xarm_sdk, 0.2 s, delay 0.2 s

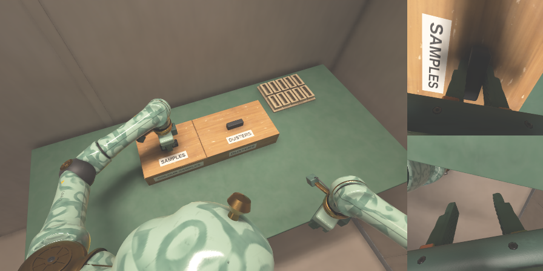R 328 -312 127, 1 -1 -100, 83 -56 1, 50. L 527 217 90, 1 -1 -100, 87 50 0, 22. Base. Camera 103 -28 870, 53 13 -84, 18 -98 -4
right.set_servo_cartesian([328.4, -312.1, 127.4, 179.4, 0.0, 55.8])
right.set_gripper_position(385)
left.set_servo_cartesian([526.9, 217.3, 90.1, 179.8, 0.7, 119.8])
left.set_gripper_position(168)
base.move(0.0, 0.0, 0.0)

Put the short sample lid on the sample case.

right.set_servo_cartesian([328.4, -312.0, 127.7, 179.4, 0.1, 55.8])
left.set_servo_cartesian([527.2, 217.7, 90.7, 179.8, 0.8, 119.7])
left.set_gripper_position(462)
base.move(-0.1, 0.1, 0.0)
